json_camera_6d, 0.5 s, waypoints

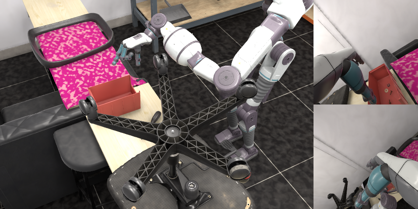R -26 -657 1558, 2 91 -42, -96 14 26, 119, tips 21 -14 152, 30 130 154, 6 130 155. L -151 -208 1781, -30 84 46, 80 -5 60, 83, tips 21 14 152, 21 -125 154, 9 -54 93. Camera 1388, -3 -70 -72
{"right": {"position": [-0.026, -0.657, 1.558], "rotation": [-0.295, -0.399, -0.868, -0.955, 0.138, 0.261], "gripper": 0.119, "thumb": [0.021, -0.014, 0.152], "index": [0.030, 0.130, 0.154], "middle": [0.006, 0.130, 0.155]}, "left": {"position": [-0.151, -0.208, 1.781], "rotation": [-0.526, -0.546, 0.651, 0.796, -0.046, 0.604], "gripper": 0.083, "thumb": [0.021, 0.014, 0.152], "index": [0.021, -0.125, 0.154], "middle": [0.009, -0.054, 0.093]}}

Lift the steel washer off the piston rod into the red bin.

{"done": true}
